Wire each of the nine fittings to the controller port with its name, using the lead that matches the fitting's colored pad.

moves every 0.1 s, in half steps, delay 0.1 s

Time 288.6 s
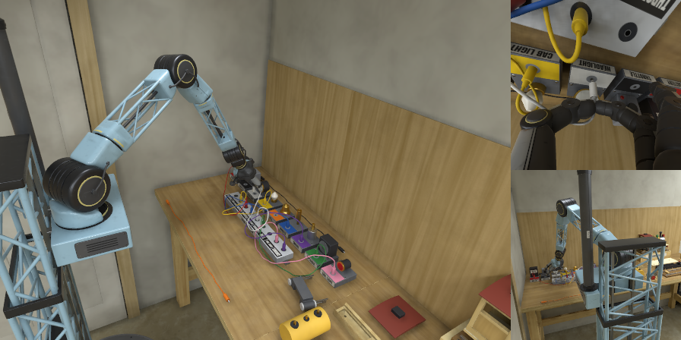C529 R506723622536583542430494571000t500488659i530595677m500506662r470594677e432569552

R508512508
R505514505
R502512498
R499512494t500515490m500476482r500500499
Rt500517488m500472478
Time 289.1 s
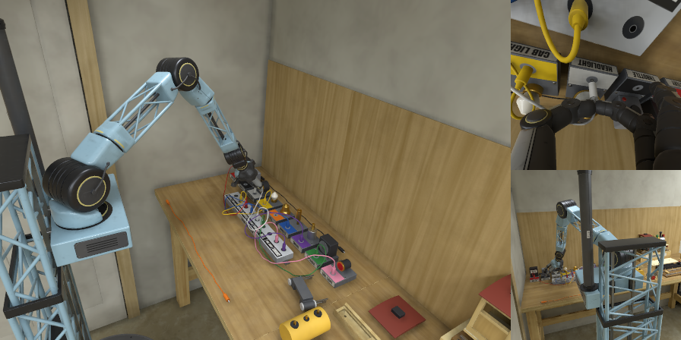C529 R507725623536583543430494571000t500488658i530595677m500507662r470594677e433571553

Rt500519486m500469475
Rt500518488i500501499m500471478r500502499
Rt500515490i500504498m500474481r500505498
Rt500513491i500507496m500477484r500507497
R497510495495500505500t500511493i500509495m500480487r500509496
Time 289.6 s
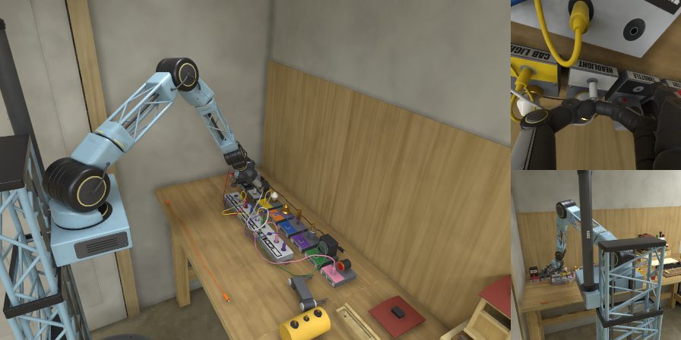C529 R507725623536583543430494571000t500488658i530598675m500507662r470598674e433571553

R499508496490500510500t500509495i500509495m500484490r500509495
R503508495487500511500t500507496i500509495m500487492r500509495
R507506497487500513500t500504497i500508495m500491495r500508495
R502506498486500515500t500504498i500508495m500492496r500508495
R507504497484500517500i500507495r500507495
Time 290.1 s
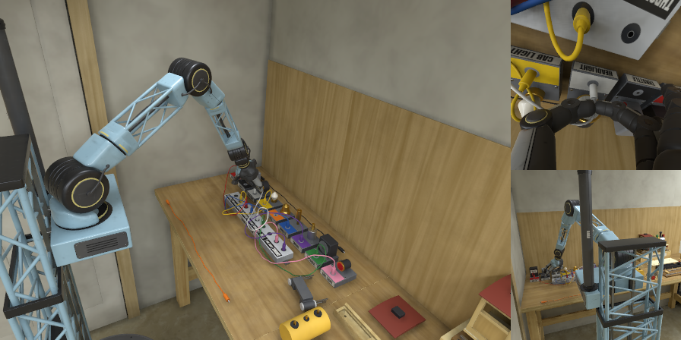C529 R507726623528590534430495571000t500488658i530611667m500507661r470611667e450571540

R505502497483500519500i500506496m500492496r500506496
R500508498488500516500m500491495
R500514498t500505497i500501499m500490494
R498524498t500506497
R498530498i500499501m500489494r500499501
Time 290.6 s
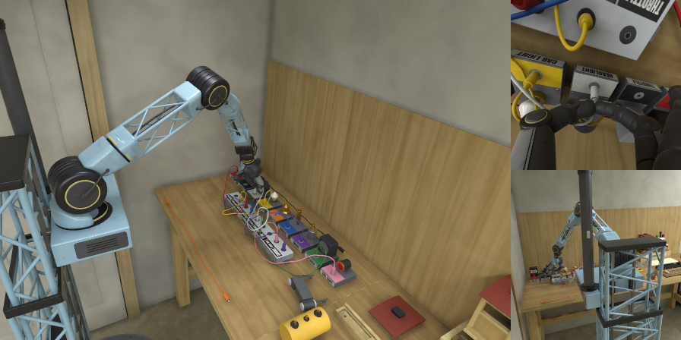C529 R508726622520594527431494572000t500488657i530616664m500507661r470617663e462577531

R498530498t500507497i500499501m500488494r500498501
Rm500487494
R500512498i500498501m500486493r500498501
R500502498t500508497m500485493r500499501
R502496498i500499501m500484492r500499501
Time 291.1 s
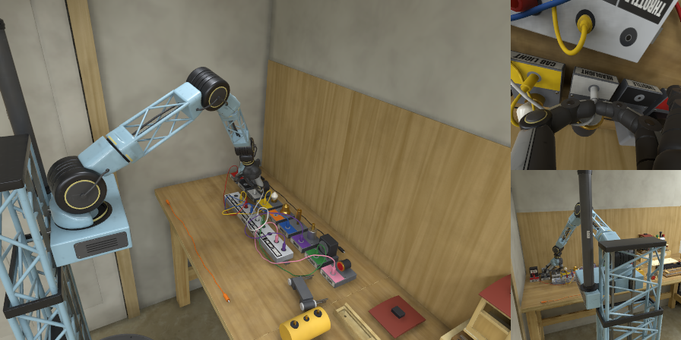C529 R507727622520594527431494572000t500488657i530614665m500507661r470614665e462577531

R502490498t500509496i500499501
R500490500t500509495m500483490r500498501
R500494500t500510494i500497502m500483489r500498502
Ri500497502m500482488r500497502
Rt500511493i500497502m500482487r500497502
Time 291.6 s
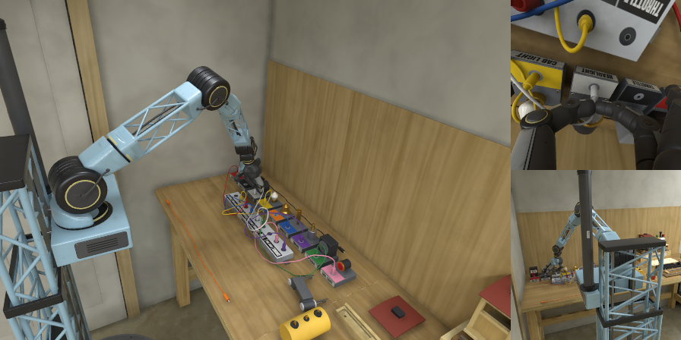C529 R507726622520594527431494572000t500488659i530611667m500506662r470611667e463576530

Rm500481487
Rm500482487
R500498500t500504496i500505497m500492492r500506496
R500500500t500496498i500511492m500505496r500512491
Rt500491500i500513490m500511498r500513490
Rt500491500m500513500r500510492
R500498498t500492500m500509501
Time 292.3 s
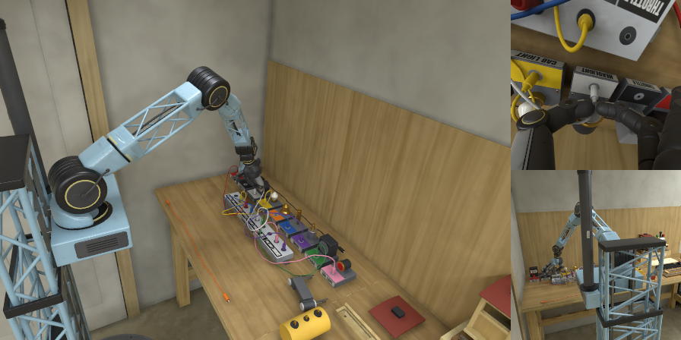C529 R507726622520594527431494572010t500482658i530623659m500515660r470623659e462576530

R499492496t500494500m500503501
R495470493i500501499
R490446490
R489424487t500499500
R491412486
